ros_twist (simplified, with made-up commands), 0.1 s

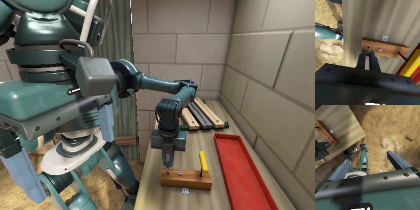R 320 -252 1161, 0 0 -100, 0 -100 0, 110. L 364 24 916, 0 0 -100, 96 28 1, 12. Base. Camera 496 -360 1322, -38 83 -41, 91 42 0

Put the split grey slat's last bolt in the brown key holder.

right_twist: {linear: {x: 0.000, y: 0.000, z: 0.000}, angular: {x: 0.00, y: 0.00, z: 0.00}}
right_gripper: {position: 0.110}
left_twist: {linear: {x: 0.022, y: 0.001, z: -0.021}, angular: {x: 0.00, y: 0.00, z: 0.00}}
left_gripper: {position: 0.000}
cmd_vel: {linear: {x: 0.000, y: 0.000}, angular: {z: 0.00}}
